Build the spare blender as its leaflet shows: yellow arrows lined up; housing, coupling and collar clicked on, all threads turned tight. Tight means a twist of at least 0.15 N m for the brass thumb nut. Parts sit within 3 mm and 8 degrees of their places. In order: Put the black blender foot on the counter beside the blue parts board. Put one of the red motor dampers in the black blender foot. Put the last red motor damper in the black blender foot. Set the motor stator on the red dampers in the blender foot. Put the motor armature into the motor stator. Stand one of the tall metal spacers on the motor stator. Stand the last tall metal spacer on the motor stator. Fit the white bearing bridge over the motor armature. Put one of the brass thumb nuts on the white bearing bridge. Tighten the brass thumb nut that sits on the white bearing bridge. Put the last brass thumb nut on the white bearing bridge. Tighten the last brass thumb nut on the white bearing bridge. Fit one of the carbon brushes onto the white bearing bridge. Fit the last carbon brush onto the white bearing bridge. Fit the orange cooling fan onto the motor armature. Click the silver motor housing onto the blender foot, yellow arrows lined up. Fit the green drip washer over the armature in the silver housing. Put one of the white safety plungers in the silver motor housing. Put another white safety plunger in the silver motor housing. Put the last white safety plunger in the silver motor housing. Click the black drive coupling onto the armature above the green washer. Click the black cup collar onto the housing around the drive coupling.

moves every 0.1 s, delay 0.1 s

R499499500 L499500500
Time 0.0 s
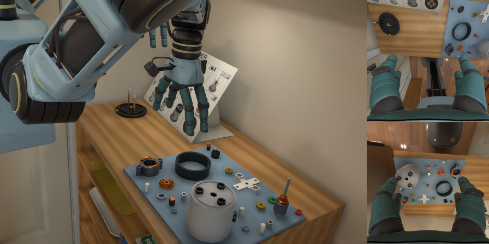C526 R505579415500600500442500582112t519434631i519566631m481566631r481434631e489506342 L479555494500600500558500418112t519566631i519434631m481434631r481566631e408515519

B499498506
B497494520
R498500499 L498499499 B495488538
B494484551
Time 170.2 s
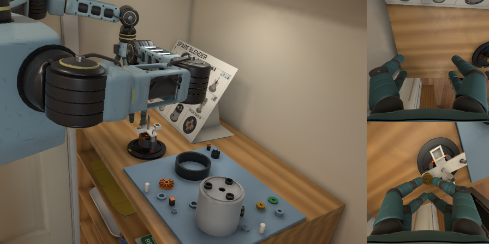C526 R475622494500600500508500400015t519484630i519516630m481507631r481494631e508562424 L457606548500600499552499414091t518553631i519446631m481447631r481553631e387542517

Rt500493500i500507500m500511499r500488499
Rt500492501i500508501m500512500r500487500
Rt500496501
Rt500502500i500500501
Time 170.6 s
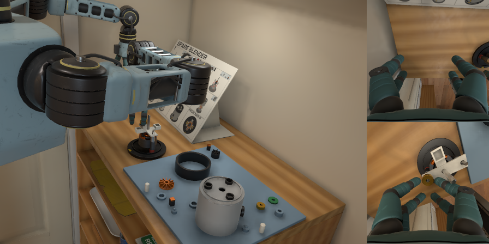C526 R475622494500600500509500400030t519477631i519523630m481517631r481483631e508562424 L458606548500600499551499414091t518553631i519446631m481447631r481553631e387542517

Rt500505500i500496501m500495500r500505500
Rt500505500m500495500r500505500
Rt500505500i500495500m500495500r500505500
Rt500505500i500494500m500495500r500505500
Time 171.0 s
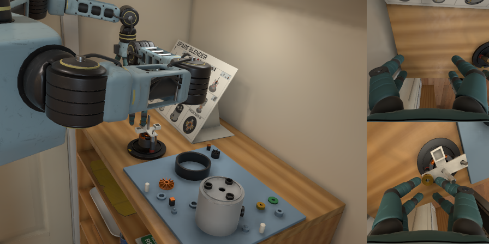C526 R475622494500600500509500400024t519480631i519521631m481516631r481484631e508562424 L457606548500600499552499414091t518553631i519446631m481447631r481553631e387542517

Rt500501500i500494500m500495500r500505500
Rt500499500i500499500m500495500r500505500
Rm500495500r500505500
Rm500495500r500505500
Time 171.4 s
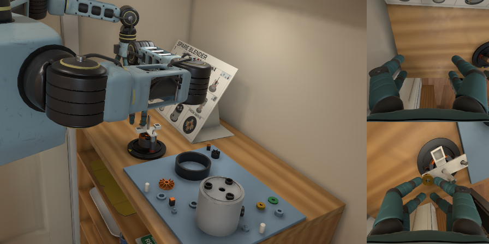C526 R475622494500600500509500400021t519481631i519518632m481510631r481489631e508562424 L457606548500600499551499414091t518553631i519446631m481447631r481553631e387542517

Rm500495500r500505500
Rt500506498i500490497m500493497r500507497
Rt500517493i500474488m500478487r500522487
Rt500526487i500461476m500466474r500534474
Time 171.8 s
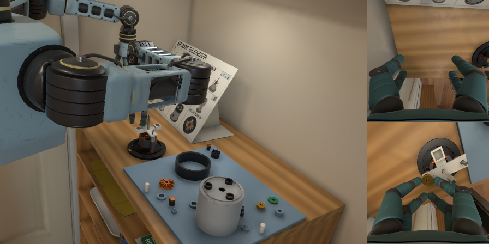C526 R475622494500600500509500400019t519482631i519517631m481506631r481494631e508562424 L457606548500600499552499414091t518553631i519446631m481447631r481553631e387542517

Rt500527485i500459472m500464470r500536470
Rt500525487i500460473m500465472r500535472
Ri500468478m500466473r500534473
Rm500466472r500534472
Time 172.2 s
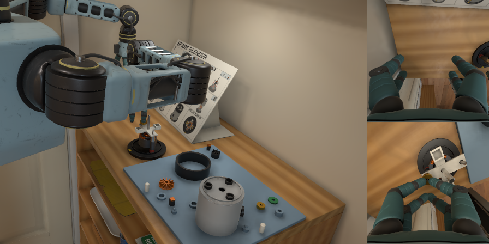C526 R475621494500600500509500400004t518489628i519509628m481505630r481495630e508562424 L457606548500600500552499414091t518553631i519446631m481447631r481553631e387542517

Ri500467476m500465471r500535471
hold
R500503499500501500500
R500503500500508500500
R500503501500516500500
R500503503500523501500
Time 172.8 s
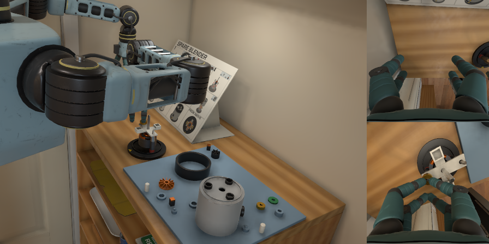C526 R475621494500600500505500400004t518489628i519510629m481505630r481495630e508562424 L457606548500600500552499414091t518553631i519446631m481447631r481553631e388542517

R500503503500526501500
R500503503500527501500
R501503503500526500500
R501503503500526500500
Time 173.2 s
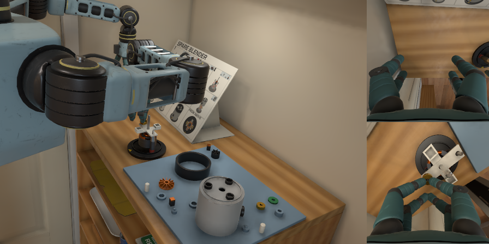C526 R475621495500600500477500403004t518489628i519510629m481505630r481495630e507562425 L458606548500600500551499414091t518553631i519446631m481447631r481553631e388542517

R501503503500527500500
R502503503500527500500
R502503503500527501500
R502503502500527501500
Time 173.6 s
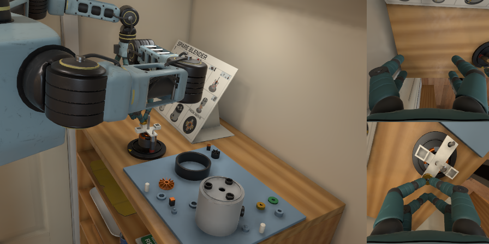C526 R476621496501600500450500413004t518489628i519510629m481505630r481495630e506562426 L457606548500600500551499414091t518553631i519446631m481447631r481553631e388542517

R503503502500527500500
R503503502500527500500
R503503502501527500500
R503503502501527500500
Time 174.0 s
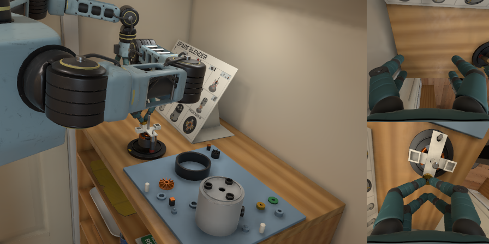C526 R476621497500600499429500429004t518489628i519510629m481505630r481495630e505562427 L457606548500600500552499414091t518553631i519446631m481447631r481553631e388542517

R504503501501527500500
R504503501500527500500
R504503501500527500500
R504503500500527500500
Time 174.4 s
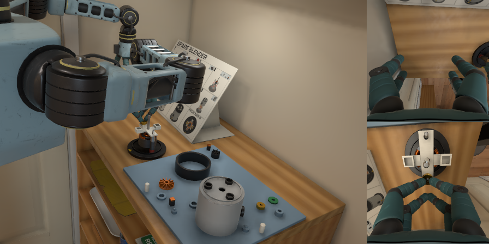C526 R478621498500600500412500453005t518489628i519510629m481505630r481495630e505562427 L457606548500600500552499414091t518553631i519446631m481447631r481553631e387542517

R504503500501527500500
R504503500501527500500
R505503499501527500500
R505503499501527500500e500507500
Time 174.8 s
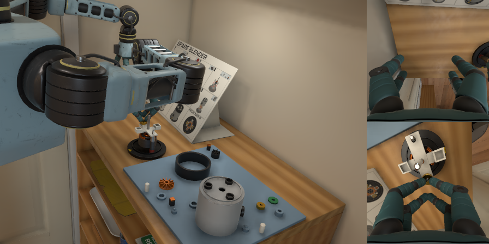C526 R479621499500600500401500485005t518489628i519510629m481505630r481495630e505563427 L457606548500600500552499414091t518553631i519446631m481447631r481553631e387542517

R505503499500527500500
R505503498500527500500
R505503498501527500500
R505503498501527500500
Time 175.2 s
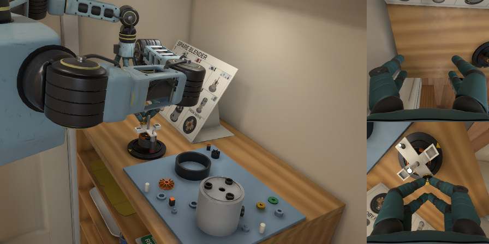C526 R480621499500600499401500514005t518489628i519510629m481505630r481495630e505564426 L457606548500600500552499414091t518553631i519446631m481447631r481553631e387542517

R504503497501526500500
R503503498500519500500
hold
hold
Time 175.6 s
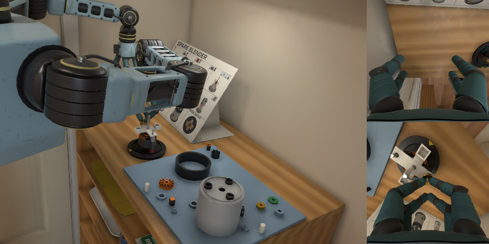C526 R482621498500600500408500539005t518489628i519510629m481505630r481495630e506565426 L457606548500600500552499414091t518553631i519446631m481447631r481553631e387542517

hold
hold
R500500499500500500500
hold
hold
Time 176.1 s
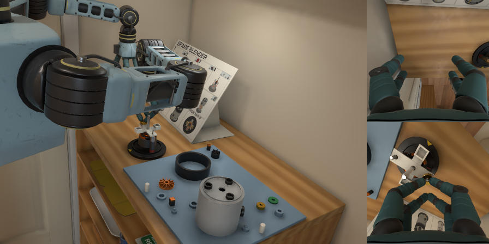C526 R482621498500600499409500541005t518489628i519510629m481505630r481495630e506565426 L457606548500600499552499414091t518553631i519446631m481447631r481553631e388542517

hold
R500499498500500500500
hold
Rm500466471r500534471
Rm500467471r500533471
Rt501522488
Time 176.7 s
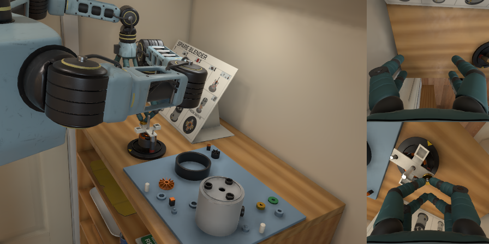C526 R482621498500600499409500540005t518489628i519510629m481505629r481495629e506565426 L457606548500600499552499414091t518553631i519446631m481447631r481553631e387542517

R500500499t501519490i500470480m500472477r500528477
R500502499501498500500t501507497i500485493m500491492r500509492
R498503499501485500500t501495502i500504501m500513501r500487501
R495503500501464500500t501491502i500511502m500520502r500480502
R492503500501446500500t500489503i500513502m500519503r500481503
R490503499501434500500t500488503i500514503m500512502r500488502
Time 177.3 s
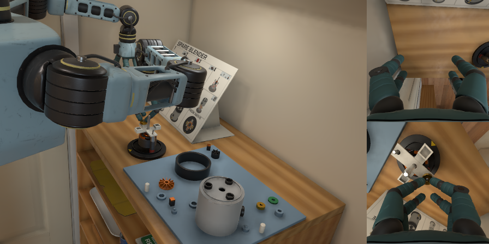C526 R480621499500600500402500519011t519487629i519514629m481517630r481483630e506564426 L457606548500600500552499414091t518553631i519446631m481447631r481553631e387542517

R490503497500429500500t500489503i500507501m500504501r500496501
R489500495500427500500t500496501i500501500r500500501
R489499492500427500500t500502500i500498500m500499500r500501500
R491499490501427500500m500498500r500502500
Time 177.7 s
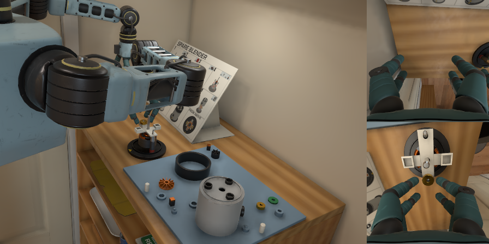C526 R477622498500600500423500436030t519476632i519522631m481524631r481476631e505564426 L458606548500600499551499414091t518553631i519446631m481447631r481553631e387542517

R493499488501427500500
R496499488500427501500i500499500
R498500489500441500500t500501500m500499500r500501500
R499500493500463500500m500499500r500501500
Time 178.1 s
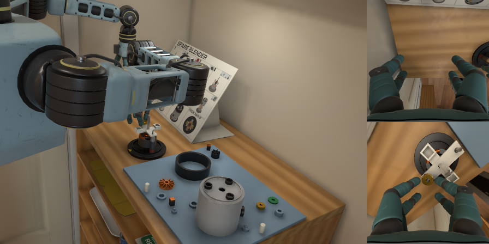C526 R475622495500600500492500400026t519479631i519521631m481522631r481478631e507563425 L458606548500600499552499414091t518553631i519446631m481447631r481553631e387542517

R499500496500483500500
Rm500499500r500501500
R500499498r500501500
hold
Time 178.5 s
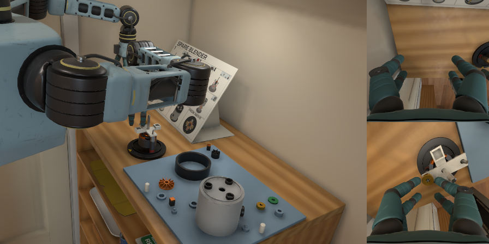C526 R475622494500600500507500400025t519479631i519521631m481521631r481479631e508563424 L457606548500600499552499414091t518553631i519446631m481447631r481553631e387542517

Rt500506500i500495500m500495500r500505500
hold
Rt500506500i500495500m500495500r500505500
Rt500501499i500499500m500495500r500505500
Rm500495500r500505500
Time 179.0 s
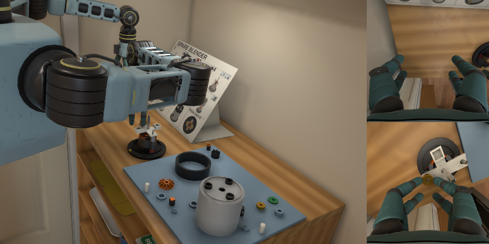C526 R475622494500600500507500400019t519483632i519518632m481516631r481484631e508562424 L457606548500600499552499414091t518553631i519446631m481447631r481553631e387542517

Rm500495500r500505500
Rm500495500r500505500
Rm500495500r500505500
Rt500501500m500495500r500505500
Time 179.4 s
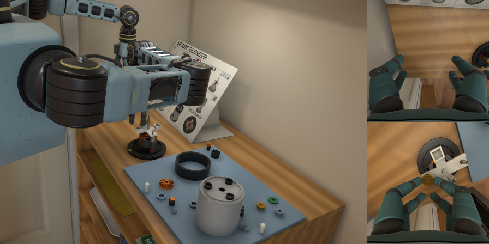C526 R475622494500600500506500400020t519482631i519518632m481511631r481489631e508562424 L457606548500600499552499414091t518553631i519446631m481447631r481553631e387542517

Rm500495500r500505500
Ri500497499m500499500r500501500
Rt500513495i500480492m500484491r500516491
Rt500523488i500466481m500471479r500530479
Rt500529484i500459472m500464470r500536470
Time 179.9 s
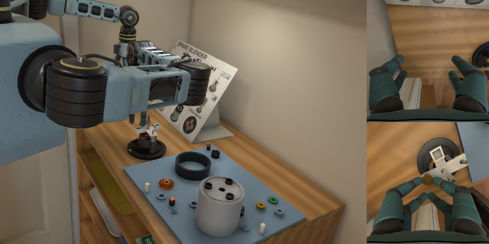C526 R475622494500600500506500400017t519483631i519516631m481506630r481494630e508562424 L457606548500600499552499414091t518553631i519446631m481447631r481553631e387542517

Rt500527485i500460473m500465472
Rt500520490i500468479m500467475r500533474
Rt500520489i500467478m500467474r500534473
Rt500521488i500466476m500466472r500535472
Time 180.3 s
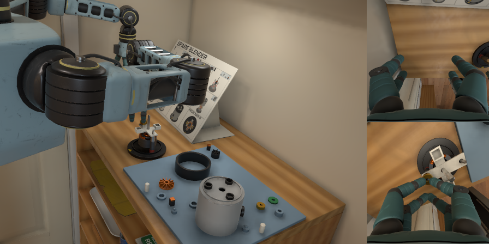C526 R475621494500600500506500400005t519489628i519510629m481505629r481495630e508562424 L457606548500600499552499414091t518553631i519446631m481447631r481553631e387542517

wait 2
R500503500500508500500
R500503501500516500500
R500502502500522501500
R500502503500525501500
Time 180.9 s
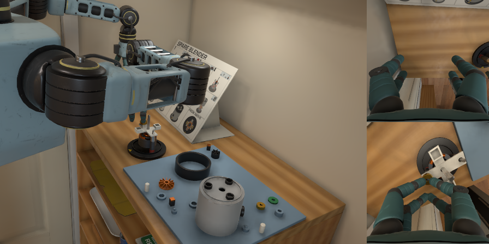C526 R475621494501600500499500400005t518489628i519510629m481505629r481495630e507562425 L457606548500600500552499414091t518553631i519446631m481447631r481553631e387542517

R501502503500526501500
R501502503500527500500
R501502503500527500500
R501502503500527500500
